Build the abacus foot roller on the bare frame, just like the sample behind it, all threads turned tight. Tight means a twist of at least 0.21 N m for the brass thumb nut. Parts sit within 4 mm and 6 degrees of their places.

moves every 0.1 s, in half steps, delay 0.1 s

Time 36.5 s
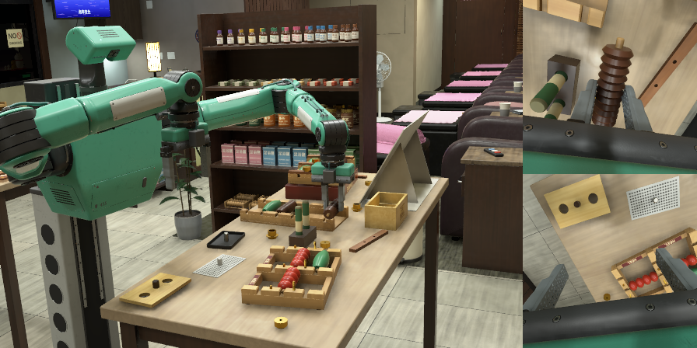C514 R454586590500600500559500581110e382545533 L543629655499600500593501462032e519556740

L451496403500496500500
L441498408500494500500e504494413
L431498413498494499500
L424496418498494499500
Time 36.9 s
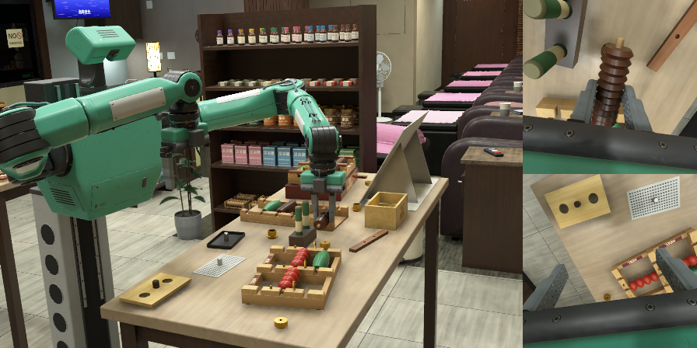C514 R454586590500600500559500581110e382545533 L533629635500600501594501466032e520555722

L419498424498494499500e495498422
L418498428500494500500e491494425
L417502430499496502500e488500421
L422510435499496502500e487504424
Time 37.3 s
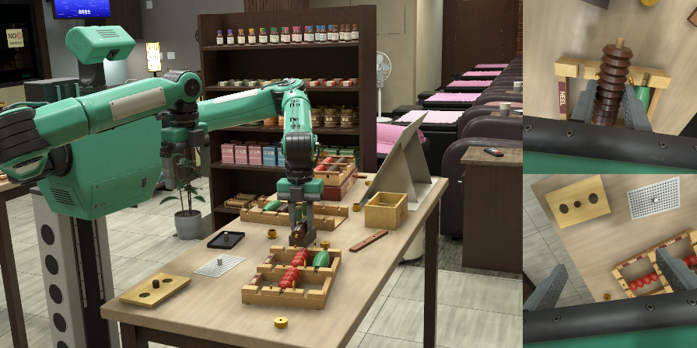C514 R454586590500600500559500581110e382545533 L516629618500600501595500470032e518554707

L440524451500496500500
L463532471498496499500
L483524489
L496508498
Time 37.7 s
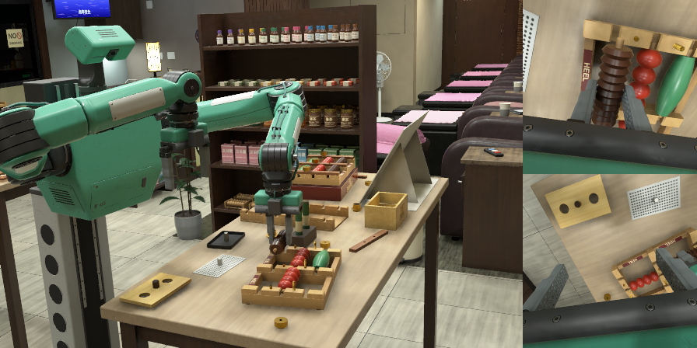C514 R454586589500600500559500581110e382545533 L505635609500600500596500473032e517556698

L499498502500500500500
hold
L499498502
L500510504
